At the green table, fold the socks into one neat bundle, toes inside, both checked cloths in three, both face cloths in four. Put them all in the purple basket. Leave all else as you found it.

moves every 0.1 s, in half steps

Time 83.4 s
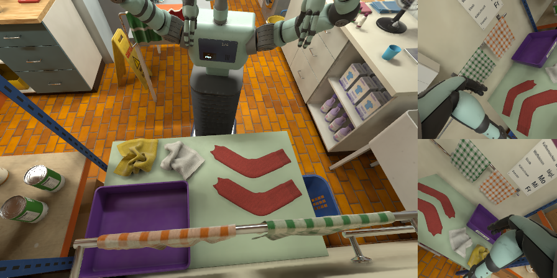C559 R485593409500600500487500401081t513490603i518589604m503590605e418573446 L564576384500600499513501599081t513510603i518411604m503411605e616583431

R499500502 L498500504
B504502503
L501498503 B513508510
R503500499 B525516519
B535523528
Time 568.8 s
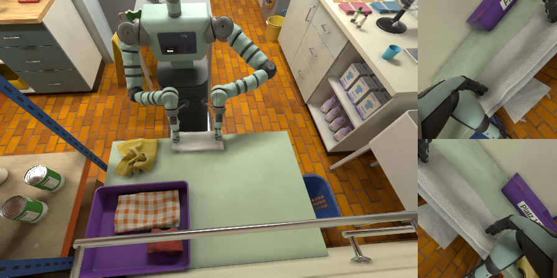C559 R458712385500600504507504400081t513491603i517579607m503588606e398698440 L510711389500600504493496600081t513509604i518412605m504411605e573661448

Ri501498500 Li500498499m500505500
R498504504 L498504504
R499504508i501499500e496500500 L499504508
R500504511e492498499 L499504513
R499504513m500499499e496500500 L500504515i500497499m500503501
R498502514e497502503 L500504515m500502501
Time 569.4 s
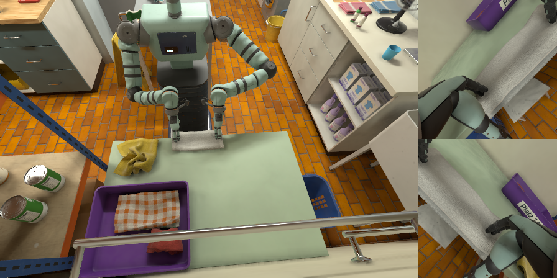C559 R458712386499600504507504400081t513491603i518580606m503589605e397698440 L510711390500600504493496600081t513509604i518413605m504413605e574661448

R499502513i500498500e495502502 L500504515i500497499
R499502513e494498499 L498504514
R499502513m500499501 L498504514
R497502512i500497501 L498504514
L500504511m499503501
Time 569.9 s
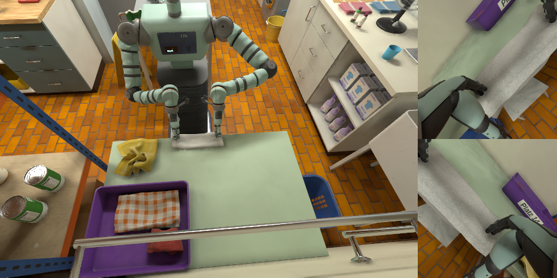C559 R458712389499600504507504400081t513491603i518580606m503589605e396698441 L510712394500600504493496600081t513509604i518410604m504411605e575661449

hold
Li500501500
hold
Ri500498500 Lm500504502
Li500501501
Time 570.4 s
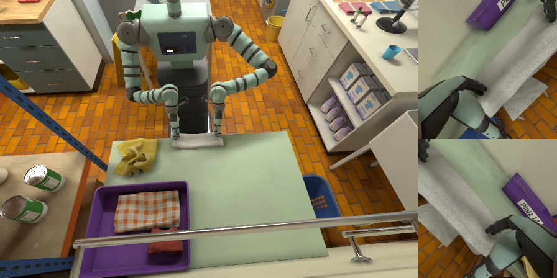C559 R458712389499600504507504400081t513491603i518580607m503589605e396698441 L510711394500600504493496600081t513509604i518411604m503411605e575661450

Ri499499500
Rm500499500
hold
Ri500499500
Li500501500m499503500
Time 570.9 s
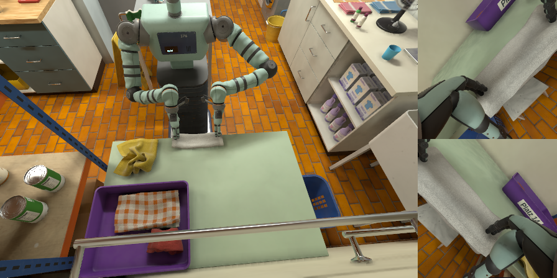C559 R458712390499600504507504400081t513491603i517580606m503589605e396698441 L510711394500600504493496600081t513509604i518411604m504411606e575661450

hold
Li500501500
hold
Ri500498500
Rm501499501
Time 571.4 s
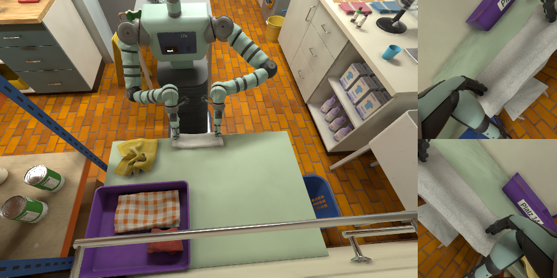C559 R458712389499600504507504400081t513491603i517580606m503589605e396698441 L510711394500600504493496600081t513509604i518412604m503412605e575661450

Li500502500
Ri500496501 Li500503501m500503501
Li500504501
Ri500496501 Li500505501
Li500506502
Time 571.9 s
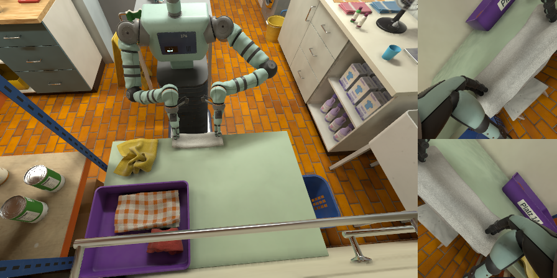C559 R458712389499600504507504400080t513491603i517579606m504588606e396698441 L510711394500600504493496600081t513509604i518414605m503412605e575661450

Ri500498500 Li500506502m500502501
R501504503m499500500 Li500506502
Li500506501
Ri500497501
hold
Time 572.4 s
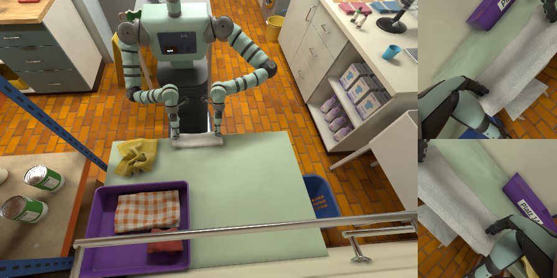C559 R458712390499600504507504400080t513491603i517579606m503588605e396698441 L510711394500600504493496600081t513509604i517418606m503413606e575661450

Lm499500500
Ri500498500 Li500504501m500499500
Ri500499500
hold
Ri501499500 Lm500498500
Ri501499500
Ri501500500m501500500
Lm500498500
hold
Lm500497500
hold
Ri500499500
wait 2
Lm500497500
Ri500498500 Lm500496499
hold
Ri500497501
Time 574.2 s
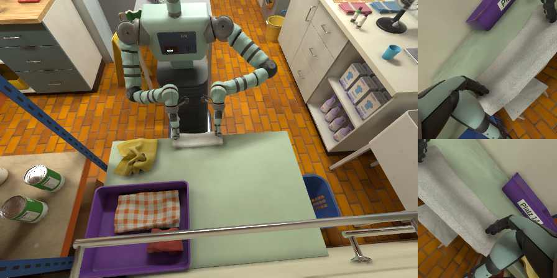C559 R458712390499600504507504400081t513491603i517579606m504589605e396698441 L510711394500600504493496600081t513509604i517418606m504411605e575661450

Ri500496501 Lm499497500
Ri500497501m499500500
Ri500498500 Li500504500
hold
R500502500 L500504500
R499502493 L501504494i500504501
R499502487m500500501 L501504487i500505502
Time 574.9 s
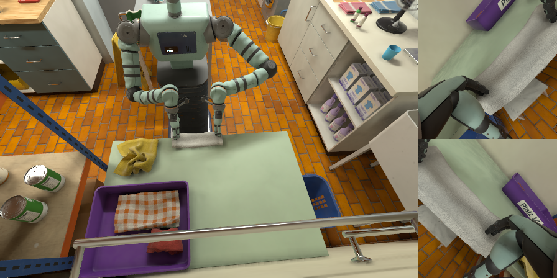C559 R458712389499600504507504400079t513491603i517578606m503587605e396698441 L510711393500600504493496600081t513509604i517420606m503412605e575661449

R501504483i501498501 L501504483i501505502
R501504483m501502500 L502504481i501504501
R501504483 L502506481i501502500
R500504480i500501499m500503499 L501506483i501499499
R500504480i500502499m500504499 L501506483i501497499
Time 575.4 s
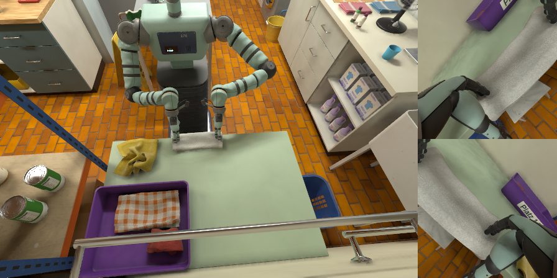C559 R459712384499600504507504400079t513490603i518577607m504587605e396696438 L510711388500600504493496600080t513509604i517422607m503412605e573661448

R501504483i500503499 L502506481
R501502483i500501500 L502504481
R502502481i500499501m499503500 L502504481
R499502482 L501504483
R500504485i500501500 L500504485
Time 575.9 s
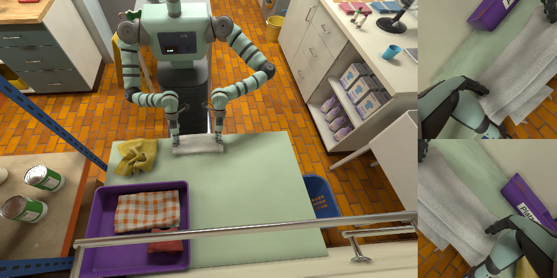C559 R459712379499600504507504400081t513490603i517579607m504589605e397693435 L510711383500600504493495600081t513509604i518420606m503411605e572661446

R500504489 L500504489
hold
Lm500498500
Ri500501499m500501500 Li500501500
Lm500499500
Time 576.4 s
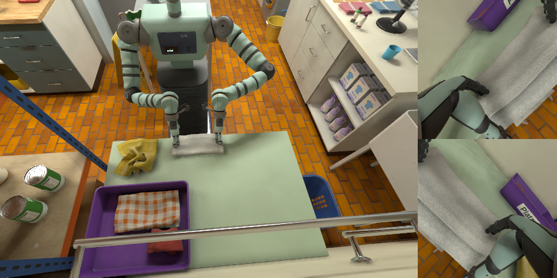C559 R459712378499600504507504400081t513490603i517580606m503590605e397693434 L510711382500600504493496600081t513509604i518420606m504410605e571661445

Rm500501501
Ri500498501m500500501 Li500502501
hold
Ri500497501
Ri500499500
Li500501500
Li500500499
Lm499499500
